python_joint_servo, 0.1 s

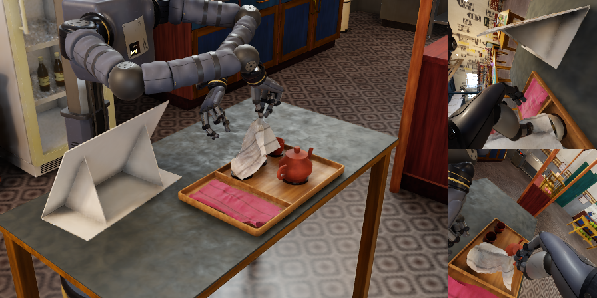R joints 85 37 -81 83 103 -62 -30, 592 -93 1056, 0 0 -100, 30 95 0, 0, tips 16 41 123, 26 50 126, 6 53 123, -10 43 56, -22 42 51. L joints 82 31 -106 119 43 -32 -8, 440 -51 949, 55 -16 -82, 29 96 0, 45, tips 15 -17 125, 24 -77 126, 6 -77 126, -10 -40 66, -21 -39 59. Torso joints 746. Base. Camera 1073 -1495 1710, -35 81 -46, 92 40 0
right.servo_j([1.484, 0.640, -1.421, 1.454, 1.793, -1.085, -0.522])
right.gripper.move(0.000)
right.move_thumb(0.016, 0.041, 0.123)
right.move_index(0.026, 0.050, 0.126)
right.move_middle(0.006, 0.053, 0.123)
right.move_ring(-0.010, 0.043, 0.056)
right.move_little(-0.022, 0.042, 0.051)
left.servo_j([1.433, 0.536, -1.857, 2.069, 0.750, -0.566, -0.139])
left.gripper.move(0.045)
left.move_thumb(0.015, -0.017, 0.125)
left.move_index(0.024, -0.077, 0.126)
left.move_middle(0.006, -0.077, 0.126)
left.move_ring(-0.010, -0.040, 0.066)
left.move_little(-0.021, -0.039, 0.059)
torso.move(0.746)
base.move(0.000, 0.000, 0.000)

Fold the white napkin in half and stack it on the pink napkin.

right.move_thumb(0.017, 0.055, 0.118)
right.move_index(0.020, 0.039, 0.122)
right.move_middle(0.006, 0.049, 0.122)
right.move_ring(-0.011, 0.042, 0.056)
right.move_little(-0.021, 0.041, 0.051)
left.servo_j([1.419, 0.544, -1.854, 2.069, 0.718, -0.566, -0.141])
left.gripper.move(0.049)
left.move_thumb(0.015, -0.013, 0.124)
left.move_index(0.024, -0.081, 0.126)
left.move_middle(0.006, -0.080, 0.126)
left.move_little(-0.021, -0.039, 0.060)
